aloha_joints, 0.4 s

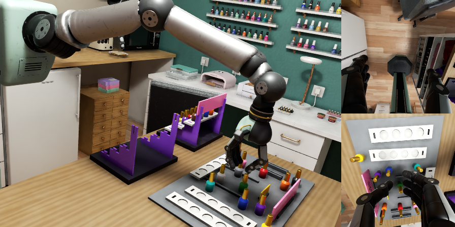R joints -25 117 -41 53 -39 63 -11, 262 -833 1002, 2 8 -100, 2 100 8, 20, tips 0 -20 145, 23 18 147, 0 18 147, -23 18 147. L joints 135 7 -128 77 -71 49 -116, 578 82 1162, 0 0 -100, 0 -100 0, 126, tips 0 76 145, 23 -74 147, 0 -74 147, -23 -74 147. Torso joints 731. Base. Camera -482 -1086 1397, 77 54 -34, 61 -78 14
[2.350, 0.122, -2.229, 1.351, -1.245, 0.864, -2.033, 1.00, 0.000, 0.076, 0.145, 0.023, -0.074, 0.147, 0.000, -0.074, 0.147, -0.023, -0.074, 0.147, -0.430, 2.049, -0.719, 0.920, -0.680, 1.091, -0.198, 0.16, 0.000, -0.020, 0.145, 0.023, 0.018, 0.147, 0.000, 0.018, 0.147, -0.023, 0.018, 0.147, 0.731, 0.000, 0.000, 0.000]

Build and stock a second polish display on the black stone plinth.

[2.352, 0.128, -2.226, 1.360, -1.245, 0.860, -2.029, 1.00, 0.000, 0.076, 0.145, 0.023, -0.074, 0.147, 0.000, -0.074, 0.147, -0.023, -0.074, 0.147, -0.416, 2.051, -0.727, 0.928, -0.685, 1.086, -0.202, 0.16, 0.000, -0.021, 0.145, 0.023, 0.017, 0.147, 0.000, 0.018, 0.147, -0.023, 0.018, 0.147, 0.731, 0.075, -0.035, 0.002]
